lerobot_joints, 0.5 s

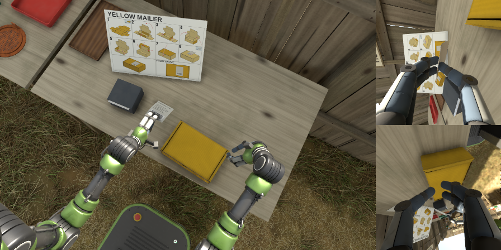R joints 4 20 88 24 -78 -167, 615 -143 1018, -16 50 -85, -98 3 21, 11, tips 0 -15 146, 12 13 147, -12 14 146. L joints -5 -9 114 -3 -76 9, 582 197 1019, 93 4 -36, -36 -4 -93, 0, tips 0 7 144, 12 -6 146, -12 -7 146. Torso joints 749. Base. Camera 347 -94 2179, 23 13 -96, 51 -86 0
{"right_j1.pos": 3.7, "right_j2.pos": 20.0, "right_j3.pos": 88.4, "right_j4.pos": 23.9, "right_j5.pos": -77.9, "right_j6.pos": -166.6, "right_grip.pos": 9, "right_thumb_x.pos": 0.0, "right_thumb_y.pos": -15.0, "right_thumb_z.pos": 145.8, "right_index_x.pos": 11.5, "right_index_y.pos": 13.3, "right_index_z.pos": 146.8, "right_middle_x.pos": -11.5, "right_middle_y.pos": 13.6, "right_middle_z.pos": 146.3, "left_j1.pos": -5.4, "left_j2.pos": -9.1, "left_j3.pos": 114.1, "left_j4.pos": -3.0, "left_j5.pos": -76.3, "left_j6.pos": 8.6, "left_grip.pos": 0, "left_thumb_x.pos": 0.0, "left_thumb_y.pos": 6.5, "left_thumb_z.pos": 144.4, "left_index_x.pos": 11.5, "left_index_y.pos": -5.7, "left_index_z.pos": 146.4, "left_middle_x.pos": -11.5, "left_middle_y.pos": -7.1, "left_middle_z.pos": 146.0, "t1.pos": 748.7, "forward.pos": 0.0, "left.pos": 0.0, "turn_left.pos": 0.0}

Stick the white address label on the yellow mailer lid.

{"right_j1.pos": 3.7, "right_j2.pos": 20.0, "right_j3.pos": 88.4, "right_j4.pos": 23.9, "right_j5.pos": -77.9, "right_j6.pos": -166.6, "right_grip.pos": 9, "right_thumb_x.pos": 0.0, "right_thumb_y.pos": -15.3, "right_thumb_z.pos": 145.9, "right_index_x.pos": 11.5, "right_index_y.pos": 13.7, "right_index_z.pos": 146.9, "right_middle_x.pos": -11.5, "right_middle_y.pos": 13.7, "right_middle_z.pos": 146.5, "left_j1.pos": -31.5, "left_j2.pos": -3.7, "left_j3.pos": 110.5, "left_j4.pos": -13.4, "left_j5.pos": -83.1, "left_j6.pos": 29.4, "left_grip.pos": 0, "left_thumb_x.pos": 0.0, "left_thumb_y.pos": -2.4, "left_thumb_z.pos": 140.0, "left_index_x.pos": 11.5, "left_index_y.pos": 2.6, "left_index_z.pos": 142.6, "left_middle_x.pos": -11.5, "left_middle_y.pos": 0.1, "left_middle_z.pos": 143.2, "t1.pos": 748.7, "forward.pos": 0.0, "left.pos": 0.0, "turn_left.pos": 0.0}
